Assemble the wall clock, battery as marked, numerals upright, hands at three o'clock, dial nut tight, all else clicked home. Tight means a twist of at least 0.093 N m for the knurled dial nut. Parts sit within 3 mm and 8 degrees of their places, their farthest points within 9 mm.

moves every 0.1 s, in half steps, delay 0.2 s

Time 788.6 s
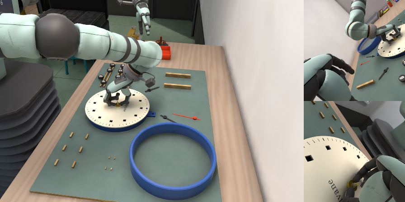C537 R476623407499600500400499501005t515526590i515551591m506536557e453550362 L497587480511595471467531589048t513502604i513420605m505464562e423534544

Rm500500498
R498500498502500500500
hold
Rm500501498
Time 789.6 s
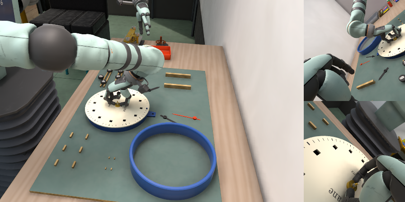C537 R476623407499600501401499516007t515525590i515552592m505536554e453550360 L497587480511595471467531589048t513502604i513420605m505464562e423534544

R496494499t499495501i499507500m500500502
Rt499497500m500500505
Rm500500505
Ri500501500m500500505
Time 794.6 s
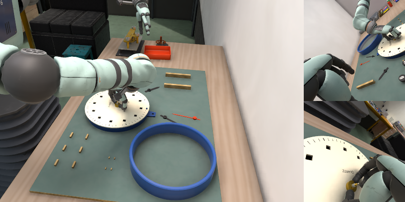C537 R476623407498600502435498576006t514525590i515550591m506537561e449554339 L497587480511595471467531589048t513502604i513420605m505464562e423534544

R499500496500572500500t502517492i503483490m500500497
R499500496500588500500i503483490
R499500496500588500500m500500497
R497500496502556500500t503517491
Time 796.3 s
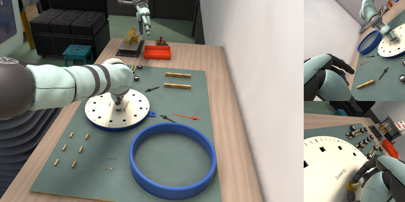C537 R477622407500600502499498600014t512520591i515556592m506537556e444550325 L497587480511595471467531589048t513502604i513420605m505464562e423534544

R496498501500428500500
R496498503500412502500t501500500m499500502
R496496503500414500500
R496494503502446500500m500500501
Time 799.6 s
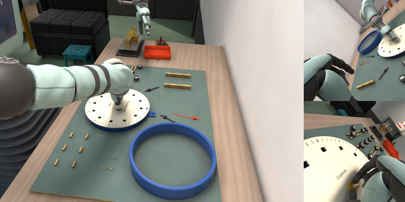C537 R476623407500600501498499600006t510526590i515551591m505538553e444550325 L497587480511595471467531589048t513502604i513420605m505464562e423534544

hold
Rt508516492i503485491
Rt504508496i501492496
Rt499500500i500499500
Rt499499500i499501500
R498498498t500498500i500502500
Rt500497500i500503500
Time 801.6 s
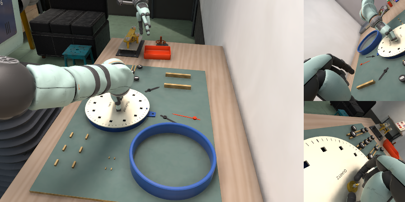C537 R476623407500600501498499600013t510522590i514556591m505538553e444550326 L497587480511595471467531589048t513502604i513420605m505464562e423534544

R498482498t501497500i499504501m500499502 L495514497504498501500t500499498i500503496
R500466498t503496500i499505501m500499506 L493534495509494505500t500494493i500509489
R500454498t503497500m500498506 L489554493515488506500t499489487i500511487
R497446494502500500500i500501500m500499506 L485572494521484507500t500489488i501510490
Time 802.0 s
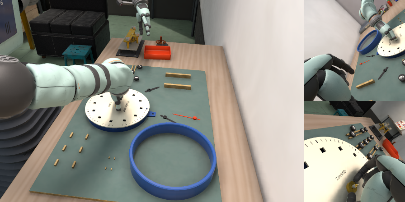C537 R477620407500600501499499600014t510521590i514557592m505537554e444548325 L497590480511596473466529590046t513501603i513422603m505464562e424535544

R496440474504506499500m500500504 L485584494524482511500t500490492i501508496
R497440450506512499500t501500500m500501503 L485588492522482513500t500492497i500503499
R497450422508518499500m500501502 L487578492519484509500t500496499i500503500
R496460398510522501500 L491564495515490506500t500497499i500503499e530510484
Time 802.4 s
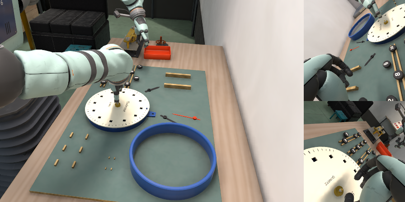C537 R477609403501600503502497600017t513518590i514560592m505536561e440541318 L494608480505599489453512588026t513488591i514435592m505464562e428538542

R495464388512524500500 L494548499508494503500t501492498i502510497m500500498e524512487
R495466388512524498500 L496532499t500499500i500501500m500499500
R497466389512524498500 L496518499t501494499i501507498m500500499
R497464391512526498500 Lt500503501i499496502m500500501
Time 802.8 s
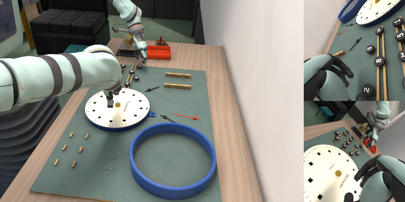C537 R476600381503599511519489597017t514518590i514560592m505537562e423539300 L493622479501600498447502585017t513482590i514441590m505464562e433541540

R495466390510526497500
R497466389509524495500 Li499495501
R497466389512524496500 L500496500
R497466391512526496500
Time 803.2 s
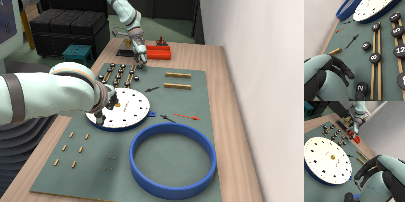C537 R476593357509598518537480591017t514518590i514560592m505537562e403536289 L493623479501600498447503585019t514483591i514439592m505464562e433541540

R496468398509524495500
R495472408507520495500
R498492438504514497500
R498510468502508498500
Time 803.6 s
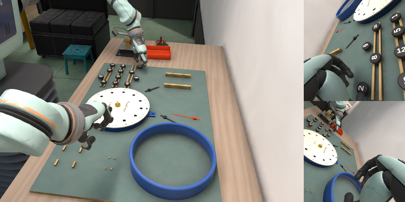C537 R476586333516596524552471580017t514518590i514560592m505537562e389532286 L493623479502600498447502585021t513484591i514437591m505464562e433541540

R499510490
hold
R498498500
hold
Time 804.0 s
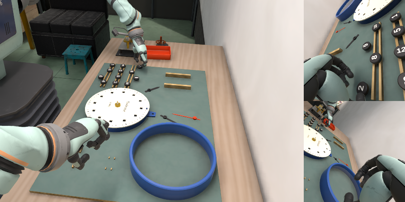C537 R476587327519595525556469577017t514518590i514560592m505537562e388533285 L493623479501600498447502585021t513484591i514437591m505464562e433541540

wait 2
R498496502 L498498502
R499496504 L497498505
hold
L498496500
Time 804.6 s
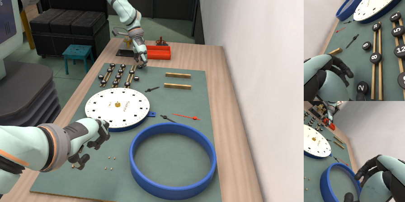C537 R476587327519595525556469577017t514518590i514560592m505537562e388533285 L493623480502600498447502585021t513484591i514437591m505464562e433541540

R498498500
hold
L498502500t501495500i501505500
L498512498500500502500
L498514498
L498510498500500502500i500505501
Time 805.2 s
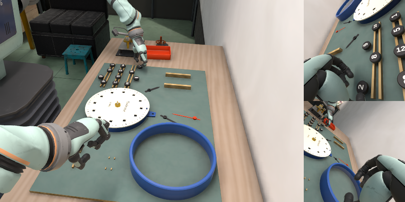C537 R476587327519595525556469577017t514518590i514560592m505537562e388533285 L493624480501600498447502585018t514482591i514439591m505464562e433542540

L498504500
L498500500t500499500i500505500
L498498500t500498500i501506500
Li500501500
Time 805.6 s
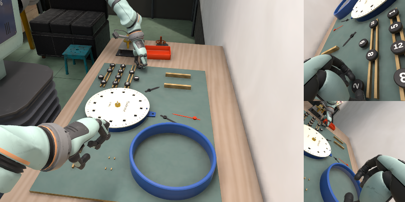C537 R476587327519595525556469577017t514518590i514560592m505537562e388533285 L493626479500600498447501585012t514479591i514445592m505464562e434543539

Lt500498498i501503498
Lt500494497i501507496m500500498
L498486500t501491496i502510494m500500497
L498466500i502509496
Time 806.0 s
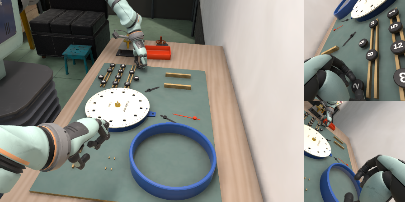C537 R476587327519595525556469577017t514518590i514560592m505537562e388533285 L493626479500600498447501585010t514478590i515446592m505464562e434543539

L496450488t501490496i502511495m500500497
L494442471m500500497
L492452443
L490476411500498500500
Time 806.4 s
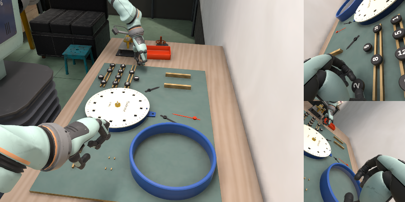C537 R476587327519595525556469577017t514518590i514560592m505537562e388533285 L493618477500600498447501585010t515477591i515446592m505464559e433539540

L487492391500496500500m500500497
L487496387
L487496387498496500500
L485496387m500499498
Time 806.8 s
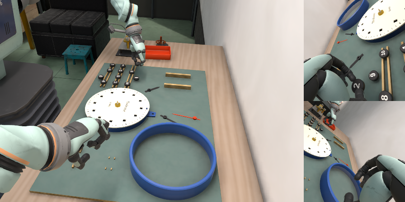C537 R476587327519595525556469577017t514518590i514560592m505537562e388533285 L491614457500600499446501584010t515477591i515447592m505464556e444540532

L485496387500496498500
L487498389500496498500e558526421
L487498389498496500500
L487496389498496500500
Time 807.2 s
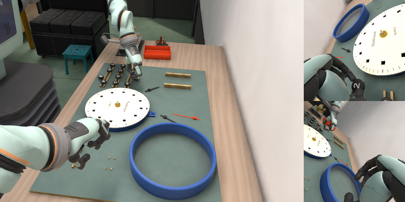C537 R476587327519595525556469577017t514518590i514560592m505537562e388533285 L488614432500600499444501583010t515477591i515447592m505463553e457546517

L485496389
L485496391500496498500
L486498395
L486500401
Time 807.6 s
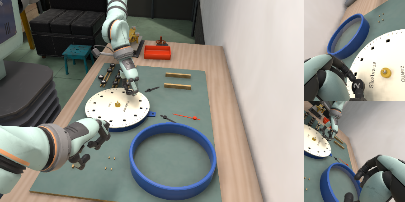C537 R476587327519595525556469577017t514518590i514560592m505537562e388533285 L485614407500600499442501581010t515477591i515447592m505463553e466551495

L490512427498498500500
L495526466
L497526494
L499512504
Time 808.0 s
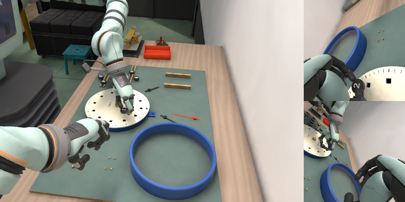C537 R476587327519595525556469577017t514518590i514560592m505537562e388533285 L483616388500600499440501580010t515477591i515447592m505463553e468556480

L499502504
hold
hold
L502500502504506514500
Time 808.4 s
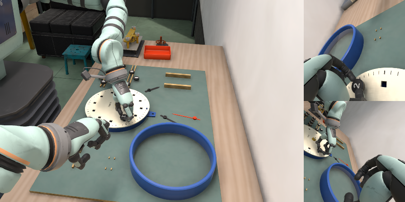C537 R476587327519595525556469577017t514518590i514560592m505537562e388533285 L483619388500600498440501580010t515477591i515447592m505463553e467557480

L504500501506512525500
L502498500503510520500e502482486
hold
hold
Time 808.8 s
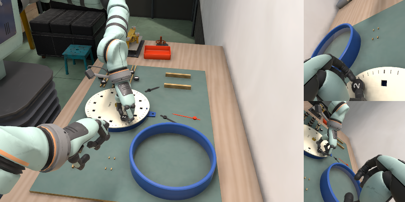C537 R476587327519595525556469577017t514518590i514560592m505537562e388533285 L484620388489599501445493583010t515477591i515447592m505463553e468554478

hold
L498500502
L498504502
L498504502
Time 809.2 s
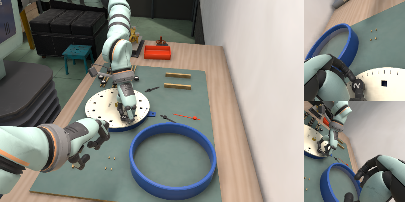C537 R476587327519595525556469577017t514518590i514560592m505537562e388533285 L484620387487599502446492584010t515477591i515447592m505463553e468554477

L498504502
L498506502
L498508502
hold
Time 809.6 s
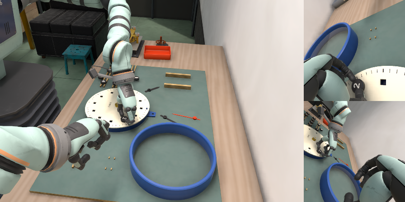C537 R476587327519595525556469577017t514518590i514560592m505537562e388533285 L484621387488599502446492584010t515477591i515447592m505463553e468555477

hold
L498508502t500488495i502513494
L498510502t500485493i503515492
hold
L498512502i503516492
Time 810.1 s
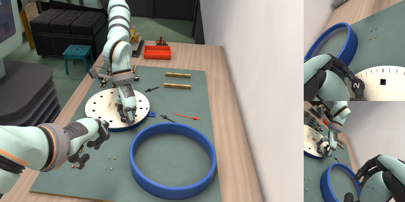C537 R476587327519595525556469577017t514518590i514560592m505537562e388533285 L484621387488599501446492584010t515477590i515446592m505463553e468555477

hold
L496512503
hold
hold
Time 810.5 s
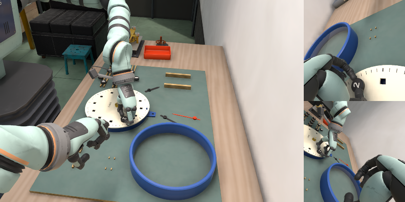C537 R476587327519595525556469577017t514518590i514560592m505537562e388533285 L484622388488599501446492584010t515477590i518446592m505463553e468555477

L498512502t501486495i500517490
hold
hold
L500514502502498500500t502481492i503521487
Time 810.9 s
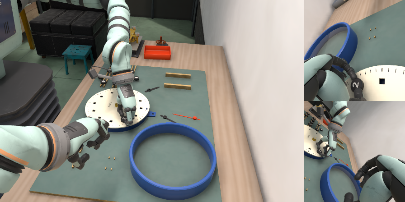C537 R476587327519595525556469577017t514518590i514560592m505537562e388533285 L483622387487599501446492584010t514477589i516446592m505463553e468556477

L500516502t502480491i504522486
L500518502i504522485
L500518502
L500520502
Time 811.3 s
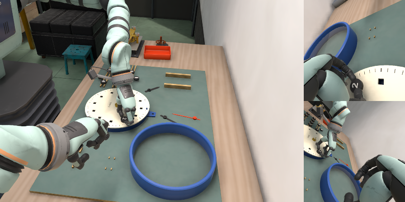C537 R476587327519595525556469577017t514518590i514560592m505537562e388533285 L483622388488599501445492583010t514477589i515446592m505463553e468556477

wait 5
L500510502t501489496i502513494
L500502502t500499500i500501500
L498498502t500501500i500499500
L498498502t499502500i499498500
Lt499503500i500497500
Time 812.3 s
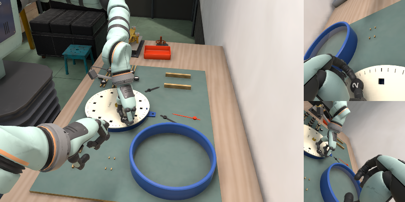C537 R476587327519595525556469577017t514518590i514560592m505537562e388533285 L483622388487599502445491583010t515477589i516446593m505463553e468555477

L496496503t499504500i500497500
L496494503t499507501i499493499m500501503
L498494502t499505501m500500505
Lt499502501i498496499m500500505
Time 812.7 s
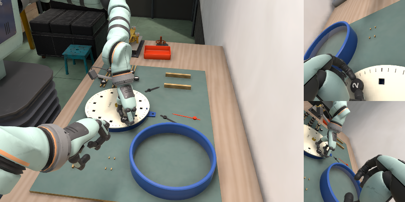C537 R476587327519595525556469577017t514518590i514560592m505537562e388533285 L483622388487599502445491583015t514480589i515442592m505463553e468555477

L498492502m500500505
L498478502m500500504
L499462504500502500500m500500504
L497446510500508500500
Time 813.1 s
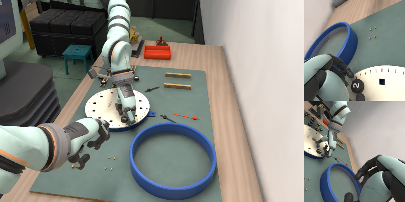C537 R476587327519595525556469577017t514518590i514560592m505537562e388533285 L483620388488599502445491583021t513484590i514438591m505463559e468554478

L495438523500518498500
L495456555497544496500
L494478590497572496500
L495490608497584494500
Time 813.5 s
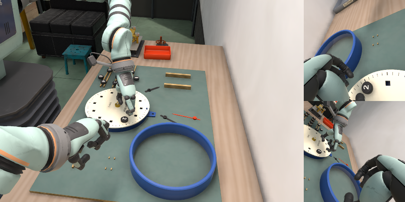C537 R476587327519595525556469577017t514518590i514560592m505537562e388533285 L483609391489599503455492589021t513484590i514437591m505463562e468548485

L493496612495590495500
L491500610494592497500
L493500610494592499500
L493500610494590499500
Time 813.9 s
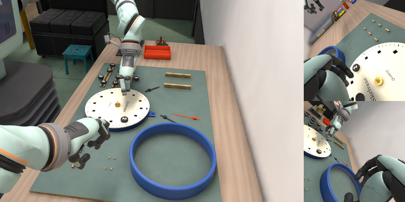C537 R476587327519595525556469577017t514518590i514560592m505537562e388533285 L482608414497600505516496599021t513484590i514437591m505463562e463553504

L495502608494586501500
L496518589496572501500
L495536565498554502500
L497546537500530502500
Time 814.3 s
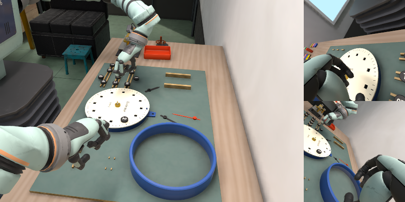C537 R476587327519595525556469577017t514518590i514560592m505537562e388533285 L481608437500600500573500568021t513484590i514437591m505463562e459556510

L498550514
L498544502
L498536502
L496520503
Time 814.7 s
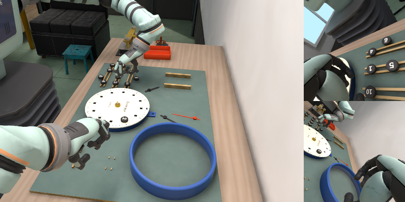C537 R476587327519595525556469577017t514518590i514560592m505537562e388533285 L481619444499600499584501554021t513484590i514437591m505463562e459562509

hold
hold
hold
L502506500500502498500t501495500i500505500
